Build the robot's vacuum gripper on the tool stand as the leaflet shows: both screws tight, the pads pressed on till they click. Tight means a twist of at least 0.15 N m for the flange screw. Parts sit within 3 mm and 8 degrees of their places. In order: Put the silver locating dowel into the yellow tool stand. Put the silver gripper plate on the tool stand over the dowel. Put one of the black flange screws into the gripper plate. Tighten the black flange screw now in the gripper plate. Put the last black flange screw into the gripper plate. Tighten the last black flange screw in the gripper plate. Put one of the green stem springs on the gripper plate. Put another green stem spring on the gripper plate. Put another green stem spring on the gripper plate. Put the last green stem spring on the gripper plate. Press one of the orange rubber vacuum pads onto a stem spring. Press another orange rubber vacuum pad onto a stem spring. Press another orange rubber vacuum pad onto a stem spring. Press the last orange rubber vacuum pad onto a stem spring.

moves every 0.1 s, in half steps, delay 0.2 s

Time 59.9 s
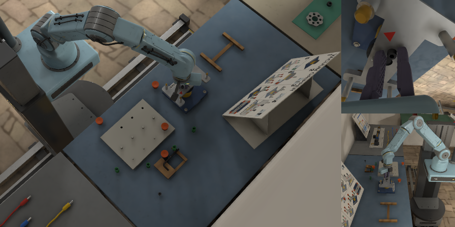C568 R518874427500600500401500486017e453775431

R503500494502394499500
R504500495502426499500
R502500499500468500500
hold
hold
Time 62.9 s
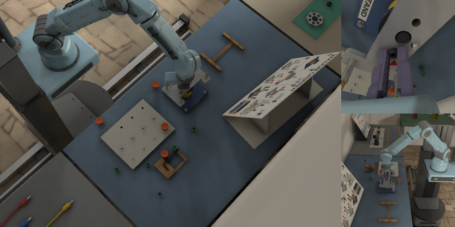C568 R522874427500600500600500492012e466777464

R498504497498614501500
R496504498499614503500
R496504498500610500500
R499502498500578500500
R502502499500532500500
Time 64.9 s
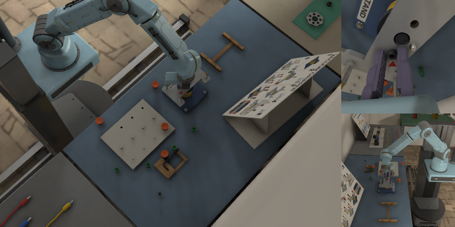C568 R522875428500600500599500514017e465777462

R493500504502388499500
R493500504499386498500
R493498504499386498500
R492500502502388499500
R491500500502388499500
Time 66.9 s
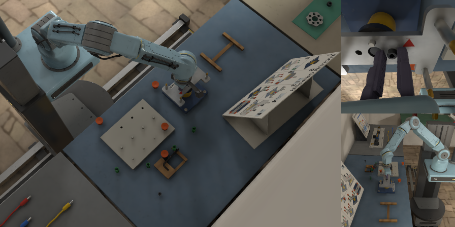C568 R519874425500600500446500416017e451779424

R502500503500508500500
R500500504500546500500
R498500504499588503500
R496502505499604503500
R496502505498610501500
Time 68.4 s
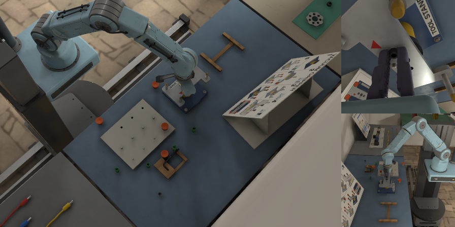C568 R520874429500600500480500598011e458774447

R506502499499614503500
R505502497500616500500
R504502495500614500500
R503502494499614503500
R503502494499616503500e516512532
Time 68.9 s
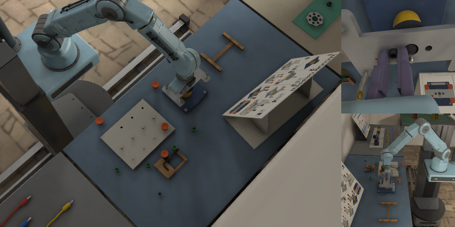C568 R521874428500600500570500571012e462775456

R501502495500614500500
R499502494500614500500
R499502494500614500500
R497502495500614500500
R497502495501614502500
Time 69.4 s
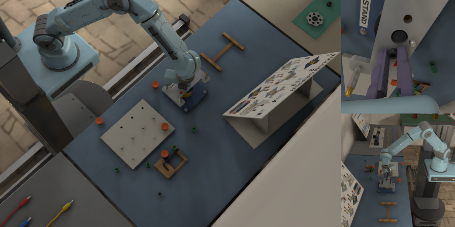C568 R522874427500600500592500461012e467779468

R498502497500578500500
R499502498500534500500
hold
hold
R499502498498550501500
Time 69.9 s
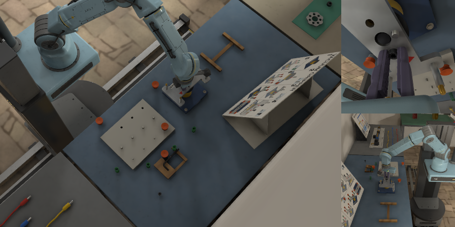C568 R521874426500600501546501411012e470782474

R496502498498590501500
R499502498498564501500
R499502498500524500500
hold
hold
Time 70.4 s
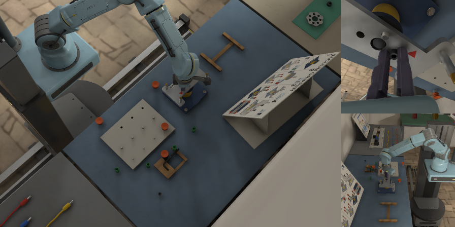C568 R521874426499600500506500400012e472785478

R499502498500500500510
R499502498500500500509
hold
hold
R501490497
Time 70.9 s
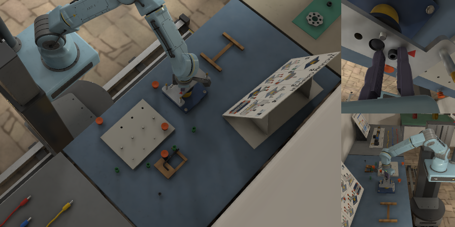C568 R520875426500600500503500400020e472785478

R499470494499500498500
R496444481500504496500
R492422466500510491500
R487420441499514487500
R478434416499516487500
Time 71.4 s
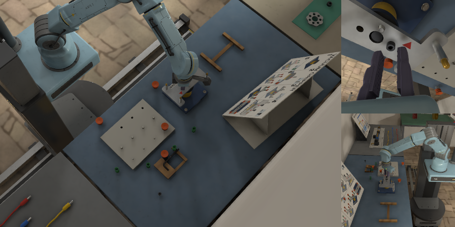C568 R520868424501600500502500400020e470782478

R472454394498518485500
R470470386496516484500
R469482384496516484503
R468490383497516486500
R467494381497516486500
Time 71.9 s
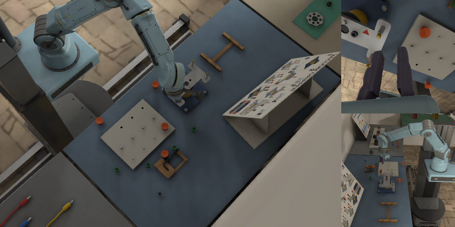C568 R514852400515599497487499401020e463775465

R468498383497516486500
R468502383496516484500
R468506383494516485500
R467512381494516485500
R469522384496516484500
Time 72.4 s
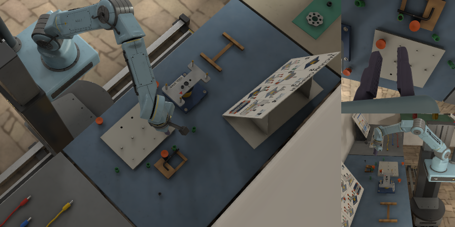C568 R505851368527596491472499404023e462778444

R468536387495518482503
R471550392493520483500
R477572412493518483500
R484596435492516486500
R491604457493516488500
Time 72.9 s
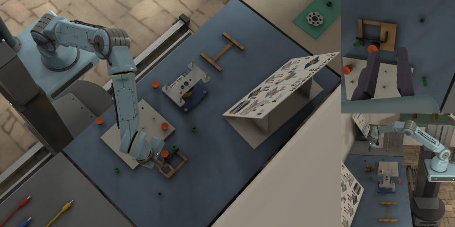C568 R496858336538590481456500410026e459789422

R499600466494512490500
R502580476496508493500
R506556487497504495500
R509530495
hold
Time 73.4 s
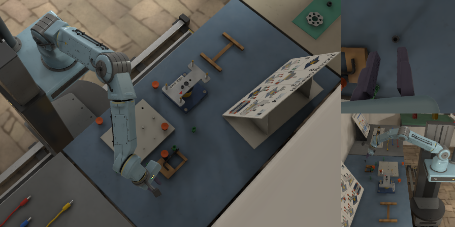C568 R494885323545584471445500417026e460805409

R502502499
hold
hold
hold
R507514496
R514528492
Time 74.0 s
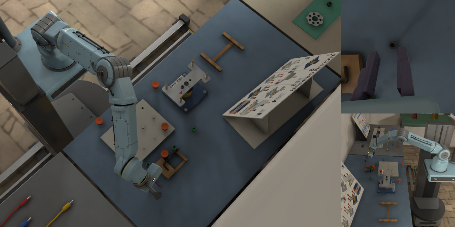C568 R495887322546584470445500416026e460806408

R515532489499502503500
R512522493498502501474
R508512498
R503504501
hold
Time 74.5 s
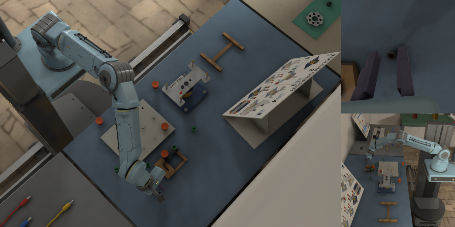C568 R498893320545584469444500417020e461813407

hold
hold
R501480502500498500500
R502454508500496500500
R505426520500490500500
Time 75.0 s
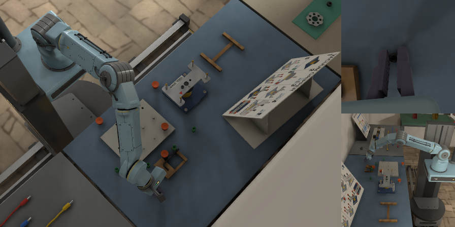C568 R499893321545584469444499417012e462812407

R511408535500484500500
R514396549500480500500
R516398560503478501500
R521410578503476501500
R525424596500474500500
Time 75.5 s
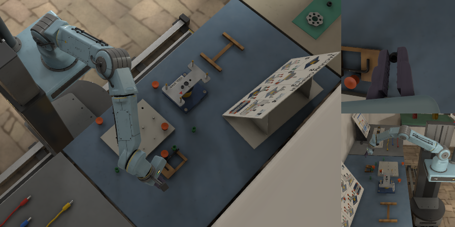C568 R501870330549584475456499410011e458794416

R530446609500472500500
R531464616501472502500
R532478620501474502500
R532486625500476500500
R530492626500476500500
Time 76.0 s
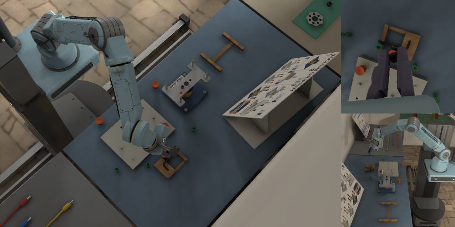C568 R507855354553584487477500403011e455778431

R529498624501476502500
R530502626503476501500
R532504625502476499500
R531508623500476500500
R528514622501476502500e490484543
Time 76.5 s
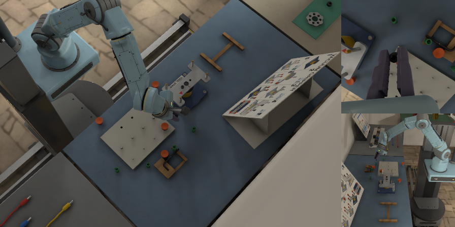C568 R515853388554584500499500400011e452768448

R528524618501476502500
R527534611500478500500
R527546600500480500500
R526550577500484500500
R520544546
